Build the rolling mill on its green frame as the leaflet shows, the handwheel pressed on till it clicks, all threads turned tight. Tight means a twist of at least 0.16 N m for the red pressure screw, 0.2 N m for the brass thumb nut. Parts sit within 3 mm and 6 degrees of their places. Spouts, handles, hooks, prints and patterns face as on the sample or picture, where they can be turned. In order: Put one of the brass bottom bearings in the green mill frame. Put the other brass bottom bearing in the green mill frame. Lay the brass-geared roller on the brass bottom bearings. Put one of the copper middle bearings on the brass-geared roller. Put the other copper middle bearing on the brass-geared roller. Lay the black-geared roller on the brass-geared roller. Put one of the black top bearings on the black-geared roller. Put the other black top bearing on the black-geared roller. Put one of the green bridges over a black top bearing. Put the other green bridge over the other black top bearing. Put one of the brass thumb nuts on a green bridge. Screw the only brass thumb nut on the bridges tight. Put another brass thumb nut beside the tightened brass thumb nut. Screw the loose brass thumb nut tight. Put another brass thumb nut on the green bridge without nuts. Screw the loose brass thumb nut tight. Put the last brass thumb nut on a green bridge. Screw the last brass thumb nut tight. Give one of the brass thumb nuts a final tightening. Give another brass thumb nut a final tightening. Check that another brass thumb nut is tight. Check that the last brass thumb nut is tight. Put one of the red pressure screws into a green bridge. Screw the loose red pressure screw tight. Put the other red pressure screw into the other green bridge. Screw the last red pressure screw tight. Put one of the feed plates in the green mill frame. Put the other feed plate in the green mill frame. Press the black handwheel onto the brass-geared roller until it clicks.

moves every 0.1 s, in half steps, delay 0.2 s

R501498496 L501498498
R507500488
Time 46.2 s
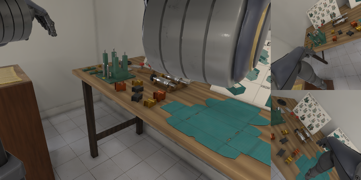C524 R524525432500600500552500585096t515488623i521606624m504606625r487607622l472604602e566497359 L408526441500600500448500415096t515512623i521394624m504394625r487393622l472396602e367539387

R519504473500498500500
R536508452500494500500 L501498496
R552512430500492500500
R562514419500492500500e565522424
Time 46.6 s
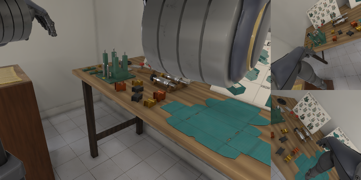C524 R526525428500600500551500586096t515488623i521606624m504606625r487607622l472604602e568498357 L408526441500600500448500415096t515512623i521394624m504394625r487393622l472396602e367539387

R563514417500490500500e562524415
R562514415500490500500e558528408
R562514415500492500500
R563514417498492501500
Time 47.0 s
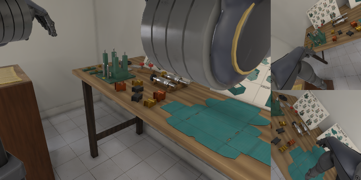C524 R539528411500600500545500589096t515488623i521606624m504606625r487607622l472604602e581503341 L408526441500600500448500415096t515512623i521394624m504394625r487393622l472396602e367539387

R563514417498490501500
R562516415500490500500e518538386
R562516415500490500500
R565514416500490500500
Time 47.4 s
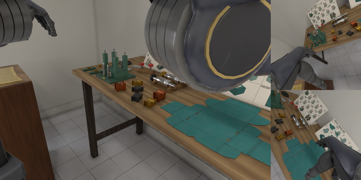C524 R555532390500600500538500592096t515488623i521606624m504606625r487607622l472604602e591514311 L408526441500600500448500415096t515512623i521394624m504394625r487393622l472396602e367539387

R563514417498492501500
R562514415498492501500e473544389
R562516415500490500500e462544392
R563516417499490498500
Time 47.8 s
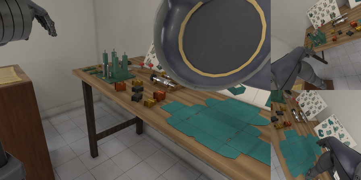C524 R568536372500600500532500595096t515488623i521606624m504606625r487607622l472604602e587525285 L408526441500600500448500415096t515512623i521394624m504394625r487393622l472396602e368539387

R563514417499492498500
R563514417498492501500
R562514419498490501500e451528440
R550512431499492498500
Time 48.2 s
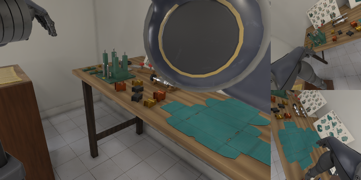C524 R580539356500600501526499597096t515488623i521606624m504606625r487607622l472604602e579533270 L408526441500600500448500415096t515512623i521394624m504394625r487393622l472396602e367539387

R535510450499494498500
R521506471
hold
hold
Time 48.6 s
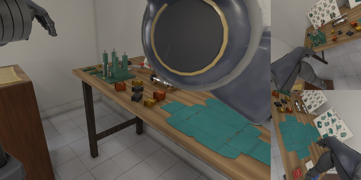C524 R590541343500600501521499598096t515488623i521606624m504606625r487607622l472604602e570539260 L408526440500600500448500415096t515512623i521394624m504394625r487393622l472396602e367539387

R498498499
hold
hold
hold
R499498498
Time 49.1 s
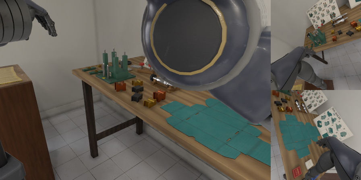C524 R591541342500600500520500598096t515488623i521606624m504606625r487607622l472604602e569539260 L408526441500600500448500415096t515512623i521394624m504394625r487393622l472396602e367539387

R499498496
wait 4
L497504497
L492516494498498501500
L485530490494496500500
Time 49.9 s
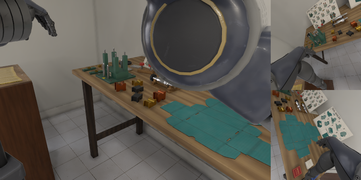C524 R590541342500600500520500598096t515488623i521606624m504606625r487607622l472604602e569539260 L408526441500600500448500415096t515512623i521394624m504394625r487393622l472396602e367539387

L477544486492494500500
L474558483489492499500
L472572475485492500500
L474582468485492498500
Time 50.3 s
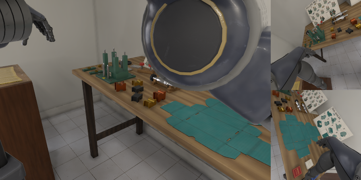C524 R590541342500600500520500598096t515488623i521606624m504606625r487607622l472604602e569539260 L404534438500600495451496413096t515512623i521394624m504394625r487393622l472396602e369545380

L478588461484490496500
L486592454484492494500e533554430
L497594449484494494500e544554429
L509592447485496492500e557556433
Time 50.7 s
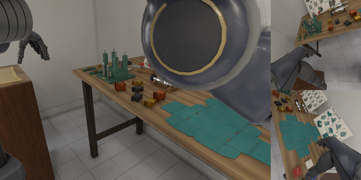C524 R590541342500600500520500598096t515488623i521606624m504606625r487607622l472604602e569539260 L400550432502599485456487411096t515512623i521394624m504394625r487393622l472396602e372554370

L523586449488496489500e569554438
L534578454490498488500
L547566463494500487500
L555554473500500485500
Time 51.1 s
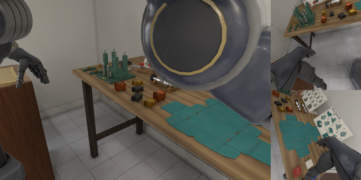C524 R590541342500600500520500598096t515488623i521606624m504606625r487607622l472604602e569539260 L403573419511596473458480411096t515512623i521394624m504394625r487393622l472396602e389569352

L560540484504502484500
L562524496508502485500e589526492
L561510507511502488500e586520502
L555500515514502490500e583514513
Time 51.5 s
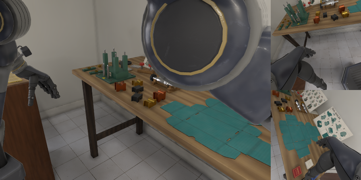C524 R591541342500600500521500598096t515488623i521606624m504606625r487607622l472604602e569539260 L416583414521594473456485412096t515512623i521394624m504394625r487393622l472396602e411578347

L549490523516500489500e577510521
L540484528518500490500e568506526
L531480528517500495500e559502529
L523476527516500497500e551500531
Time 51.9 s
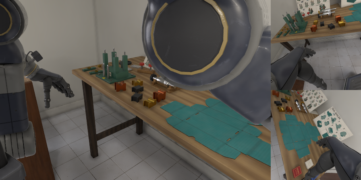C524 R591541342500600500521500598096t515488623i521606624m504606625r487607622l472604602e569539260 L428583419529594484454499411096t515512623i521394624m504394625r487393622l472396602e428580351

L518476524513500496500e540498528
L510480520512498497500e530498523
L506486513508498500500e519498515
L502492508
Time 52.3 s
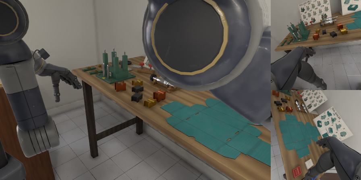C524 R591541342500600500521500598096t515488623i521606624m504606625r487607622l472604602e569539260 L434578425532595495455510411096t515512623i521394624m504394625r487393622l472396602e437580358

L499496502502500499500
hold
hold
hold
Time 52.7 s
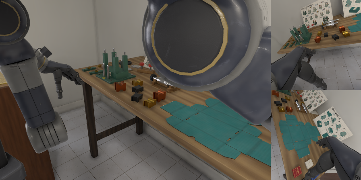C524 R591541342500600500520500598096t515488623i521606624m504606625r487607622l472604602e569539260 L434576427532595498455513412096t515512623i521394624m504394625r487393622l472396602e438579359

hold
hold
L498500499
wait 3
L502498499501502498500
L511498503503506497500
L521498508503510495500
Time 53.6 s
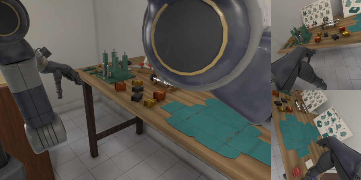C524 R591541342500600500520500598096t515488623i521606624m504606625r487607622l472604602e569539260 L435576427532595498455513412096t515512623i521394624m504394625r487393622l472396602e438579359

L533498511502512493500
L542496515504516493500e509498508
L551492516506520492500e508498512
L558488518507524489500e513496517
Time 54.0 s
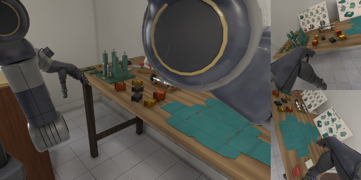C524 R591541342500600500521500598096t515488623i521606624m504606625r487607622l472604602e569539260 L442576429536593496447517417096t515512623i521394624m504394625r487393622l472396602e440579361

L566486518509528487500e516496520
L574482518511530486500e517496522
L580478518511532488500e516494525
L586472516513534488500e517492528
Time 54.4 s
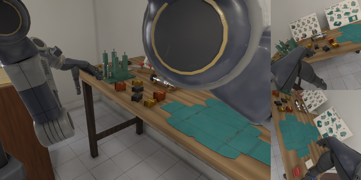C524 R591541342500600500520500598096t515488623i521606624m504606625r487607622l472604602e569539260 L457573433543590494433527431096t515512623i521394624m504394625r487393622l472396602e444578365

L589468513515536487500e515490531
L590466509516538489500e515490535
L591462504518540490500e514488540
L592462500519540492500e513486542
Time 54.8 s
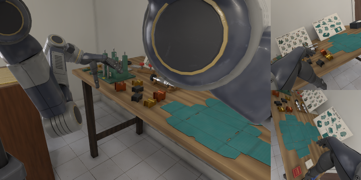C524 R591541342500600500521500598096t515488623i521606624m504606625r487607622l472604602e569539260 L478566436548587490420539455096t515512623i521394624m504394625r487393622l472396602e447576372

L591462496520542496500e511484543
L585464491520542498500e507482546
L580466487521540500500e505480546
L573472485520538503500e503478547
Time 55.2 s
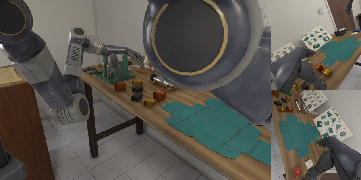C524 R591541342500600500521500598096t515488623i521606624m504606625r487607622l472604602e569539260 L498558435547587488412546489096t515512623i521394624m504394625r487393622l472396602e450572382

L566480483518538505500e500476548
L558488483519536509500e498476549
L549496483520534511500e496474549
L542502486519532513500e491472548
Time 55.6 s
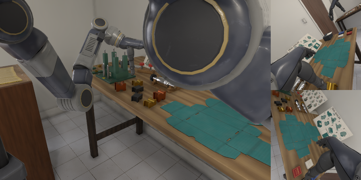C524 R591541342500600500520500598096t515488623i521606624m504606625r487607622l472604602e569539260 L513554431539591488411541522096t515512623i521394624m504394625r487393622l472396602e450567393

L530510489517530516500e489470547
L521518494516526518500e488470543
L514524498514522519500e487470541
L507526502514520519500e487470539
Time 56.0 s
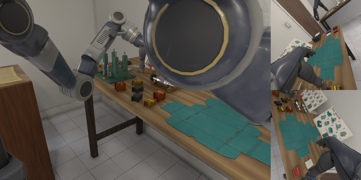C524 R591541342500600500521500598096t515488623i521606624m504606625r487607622l472604602e569539260 L520556429525597493415525546096t515512623i521394624m504394625r487393622l472396602e448561403

L498528507512518519500e486470536
L491530511512514519500e485470534
L487530512510512520500e486472529
L485530513508510519500e487474527
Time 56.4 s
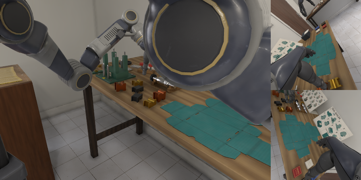C524 R591541342500600500521500598096t515488623i521606624m504606625r487607622l472604602e569539260 L520563431509600501420507559096t515512623i521394624m504394625r487393622l472396602e445554411

L482526516507508517500e488476522
L482522516506506515500e489478518
L481518514506504513500e490482515
L484516511505504509500e491486513
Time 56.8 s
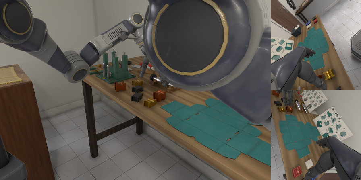C524 R591541342500600500520500598096t515488623i521606624m504606625r487607622l472604602e569539260 L516569435496600506424493564096t515512623i521394624m504394625r487393622l472396602e442549416

L488512508504502507500e494490508
L491506505e497494505
L494502502501500502500
hold
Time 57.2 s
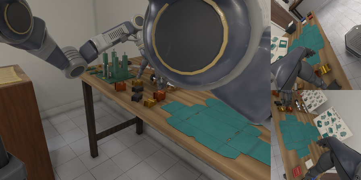C524 R591541342500600500520500598096t515488623i521606624m504606625r487607622l472604602e569539260 L514572437490599509426486565096t515512623i521394624m504394625r487393622l472396602e441547418

L498498499
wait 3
L498512499t500496501i500504501m500504500r500504500l500503502
L498528499t500489501i500512501m500512500r500512500l500509505
L498544499t500489501i500514501m500512500r500512500
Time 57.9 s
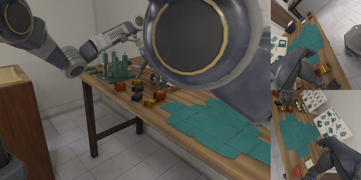C524 R591541342500600500520500598096t515488623i521606624m504606625r487607622l472604602e569539260 L514572437490599509426486565096t515512623i521395624m504394625r487393622l472396602e441547418

L498554499t500487500i500511500m500512500r500512500l501509504
L498550499t500488500i500511500m500512500r500512500l501510503
L499534498t500488500i500511500m500512500r500512500l500510502
L499516498500502500500t500493500i500502500m500502500r500506500l500506501
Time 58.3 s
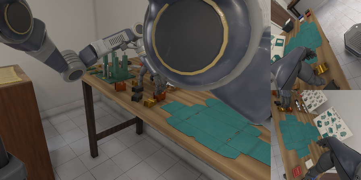C524 R591541342500600500520500598096t515488623i521606624m504606625r487607622l472604602e569539260 L514581437489599509426486565076t515499624i521409626m504407625r488407622l472405607e440550416

Lt501472496i500512499m500506499r500505500l500505500
Lt500499500i500501500m500501500
Lt502478495i500516498m500511499
Lt499510501i500498500m500502500
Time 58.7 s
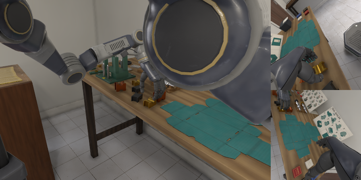C524 R591541342500600500520500598096t515488623i521606624m504606625r487607622l472604602e569539260 L514586437489599509426486566041t515476623i521423625m504418625r488419622l473417609e440552415

Li500496500
Lt499514502
L496498499
hold
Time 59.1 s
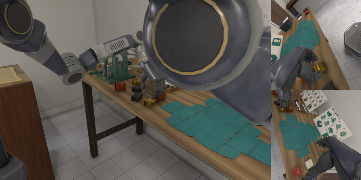C524 R591541342500600500520500598096t515488623i521606624m504606625r487607622l472604602e569539260 L514586437489599509426486566045t515482624i521422625m504421625r488420622l473418609e440552415

hold
hold
L498512501
L498524501501500498500
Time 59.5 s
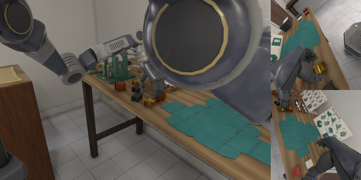C524 R591541342500600500520500598096t515488623i521606624m504606625r487607622l472604602e569539260 L514586437489599509426486566049t515485624i521421625m504421625r488420622l473418609e439552415

L498534499
L498536499
L498534499
L498528499
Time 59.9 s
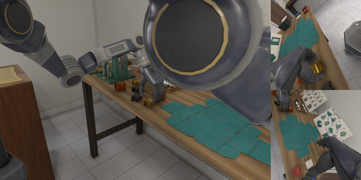C524 R591541342500600500520500598096t515488623i521606624m504606625r487607622l472604602e569539260 L514593437490599510426486566049t515485624i521421625m504421625r488420622l473418609e439554413

L498516499
hold
hold
L498498501
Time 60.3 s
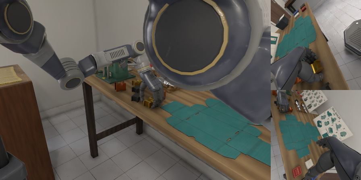C524 R591541342500600500520500598096t515488623i521606624m504606625r487607622l472604602e569539260 L514597437490599510426486566049t515485624i521421625m504421625r488420622l473418609e439555412

Lt500494500i500504500m500503500r500504500l500504500
Li500505500m500504500r500505500
Lt500494500i500505500m500504500r500505500l500504500
Lt500495500i500505500m500504501r500505500l500504500
Lt500496500i500505500m500504501r500505500l500504500
Lt500496500i500505500m500505500r500505500l500504500
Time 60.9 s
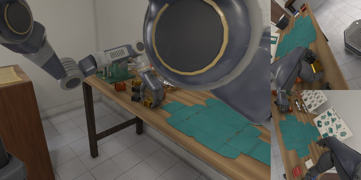C524 R591541342500600500520500598096t515488623i521606624m504606625r487607622l472604602e569539260 L514597437490599510426486566040t515480625i521425625m504425625r488425622l473422609e439555412

Lt500496500i500501500m500506500r500505500l500505500
Lt500500499i500499500m500506500r500505500l500505500
Lt500494498i500503499m500501499r500501500l500505500
Lt501483496i500509498m500502498r500502499
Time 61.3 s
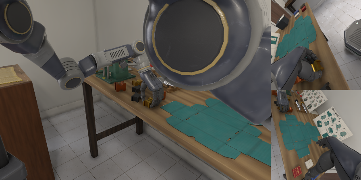C524 R591541342500600500521500598096t515488623i521606624m504606625r487607622l472604602e569539260 L514597437490599510426486566032t515477625i521429626m504430626r488431622l472429609e439555412

Lt502474493i500513497m500505498r500503499l500502500
Lt502474492i499514497m500507498
L499496498t501475492l500501500
L499480498
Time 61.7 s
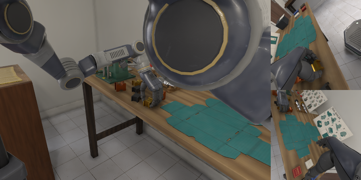C524 R591541342500600500520500598096t515488623i521606624m504606625r487607622l472604602e569539260 L514597437490599510426486566029t516474624i521430625m504430625r487432622l472433609e439555412

L497460497i500515496
L488438487e491486513
L480420475502504499500
L472414460502508499500
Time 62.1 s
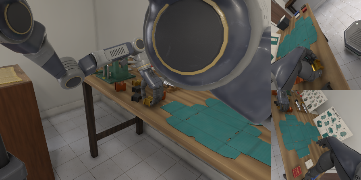C524 R591541342500600500520500598096t515488623i521606624m504606625r487607622l472604602e569539260 L514591437490599510426486566028t516474624i521429626m504430625r487432622l472433609e438554413

L465416452499510498500
L461420447499510498500e474492512
L458422444502510499500t500477493r501504499e461474524
L458424444502510499500e453458533
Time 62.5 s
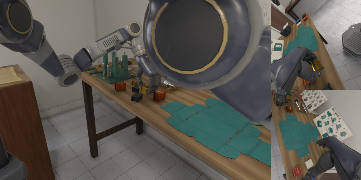C524 R591541342500600500520500598096t515488623i521606624m504606625r487607622l472604602e569539260 L508576429492599511429486570029t516474624i521430626m504430625r487432622l472433609e435553414

L461430447500510500500e454450535
L469446457500508500500e463454530
L477462471e473464521
L489480484498502499500e484480511
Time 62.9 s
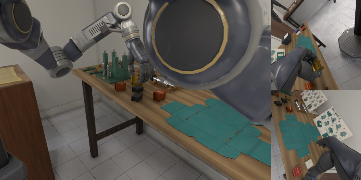C524 R591541342500600500520500598096t515488623i521606624m504606625r487607622l472604602e569539260 L499558417494599514435486575029t516474624i521430625m504430625r488432622l472433609e424543422

L496492495
hold
hold
R498498499
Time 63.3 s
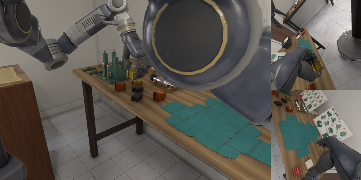C524 R591541342500600500520500598096t515488623i521606624m504606625r487607622l472604602e569539260 L497555414494599513436486576029t516474624i521430625m504430625r488432622l472433609e422541423

R498488499e502488499 L498488499e502488501
R498472499e502472499 L498472499t499476493e502472501
R498460499e502460501 L498458499e502460501
R498460499e501460502 L498458499e502458499
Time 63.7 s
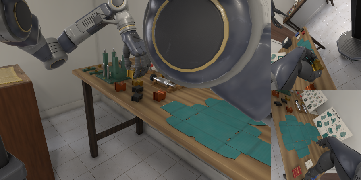C524 R591538342500600500520500598096t515488623i521606624m504606625r487607622l472604602e569536259 L497552414494599513436487576029t516474624i521430625m504430625r488432622l472433609e422538423

R498468499e499468502 L498466499e500466500
R498482499e499482502 L498482499e500482500
hold
hold
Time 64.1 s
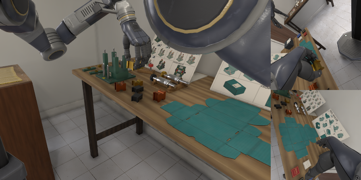C524 R591532342500600500521500598096t515488623i521606624m504606625r487607622l472604602e569529259 L497545414494599513436487576029t515474624i521430625m504430625r488432622l472433609e422531423

hold
hold
B501501500
B503505500
B508511499
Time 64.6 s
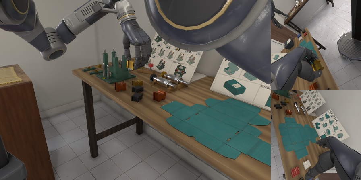C524 R591532342500600500520500598096t515488623i521606624m504606625r487607622l472604602e569529260 L497545414494599513436487576029t515474624i521430625m504430625r488432622l472433609e422531423

B513517498
B517524497
B521530497
B526535496
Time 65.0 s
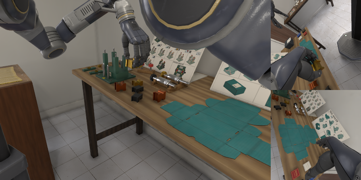C524 R588532347500600500521500598096t515488623i521606624m504606625r487607622l472604602e566529267 L495545420494599513437486576029t515474624i521430625m504430625r488432622l472433609e419531431

R496498499 B529540496
B532544496
B535548495
B537551494
